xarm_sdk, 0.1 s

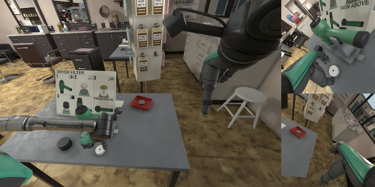R 425 -24 355, 0 0 -100, 100 0 0, 96, tips 15 -12 123, 21 106 124, 4 106 125, -13 107 122, -28 104 102. L 324 342 55, -1 0 -100, -6 -100 0, 53, tips 15 -12 124, 24 -80 125, 6 -81 125, -10 -41 66, -21 -39 60. Base. Camera 144 34 542, 74 33 -59, 37 -93 -5
right.set_servo_cartesian([424.7, -24.2, 355.5, -180.0, 0.0, 90.0])
right.set_gripper_position(850)
right.move_thumb(15.0, -12.0, 123.1)
right.move_index(21.1, 105.6, 124.2)
right.move_middle(4.0, 106.3, 125.3)
right.move_ring(-12.5, 106.7, 121.6)
right.move_little(-28.1, 104.4, 102.2)
left.set_servo_cartesian([324.1, 342.3, 55.1, 179.8, 0.8, -3.2])
left.set_gripper_position(472)
left.move_thumb(14.6, -12.2, 124.1)
left.move_index(23.9, -80.4, 125.0)
left.move_middle(5.9, -80.7, 124.9)
left.move_ring(-9.6, -40.5, 65.5)
left.move_little(-21.1, -38.5, 59.5)
base.move(0.0, 0.0, 0.0)

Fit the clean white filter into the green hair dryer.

right.set_servo_cartesian([424.7, -24.3, 355.4, -180.0, 0.0, 90.0])
left.set_servo_cartesian([323.0, 347.1, 54.1, 179.9, 0.8, -2.5])
left.set_gripper_position(470)
left.move_thumb(14.7, -12.1, 124.1)
left.move_index(23.9, -80.6, 125.0)
left.move_middle(5.9, -80.3, 124.9)
left.move_ring(-9.6, -40.6, 65.3)
left.move_little(-20.8, -38.6, 59.5)
base.move(0.1, 0.0, 0.0)
